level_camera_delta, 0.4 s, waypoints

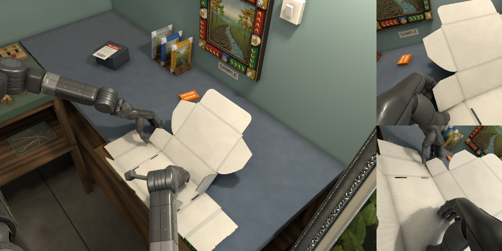R -56 911 628, 1 100 1, 23 -2 97, 67, tips 15 5 124, 21 87 125, 4 87 125, -12 87 122, -28 89 109. L -133 900 859, 30 89 -35, -76 0 -65, 43, tips 15 -18 125, 21 -76 126, 4 -76 125, -12 -76 122, -28 -78 109. Base. Camera 928, 0 70 71, 100 0 0

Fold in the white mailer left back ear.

R499511498501500500485t501504501i500500500m500500500r500500500l500500500 L484472457528499522499t500500500i500500499m500500500r500499501l500500500 B500500500
